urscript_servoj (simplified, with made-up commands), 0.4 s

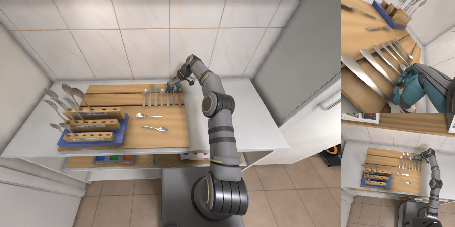R joints 7 63 24 41 14 74 -90, 609 121 19, 3 -3 -100, 1 100 -3, 4, tips 14 27 90, 15 52 92, 5 36 62. Torso joints 451. Base. Head -2 53. Camera 14 156 594, 60 -2 -80, -3 -100 0
servoj([0.1185, 1.1070, 0.4200, 0.7167, 0.2451, 1.2884, -1.5661])
rq_move(242)
set_thumb([0.014, 0.027, 0.090])
set_index([0.015, 0.052, 0.092])
set_middle([0.005, 0.036, 0.062])
set_torso([0.451])
set_base([0.000, 0.000, 0.0000])
set_head([-0.0336, 0.9273])

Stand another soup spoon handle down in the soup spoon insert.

servoj([0.1290, 1.0881, 0.4236, 0.7701, 0.2486, 1.2572, -1.5761])
rq_move(254)
set_thumb([0.014, 0.029, 0.090])
set_index([0.016, 0.046, 0.091])
set_middle([0.005, 0.037, 0.061])
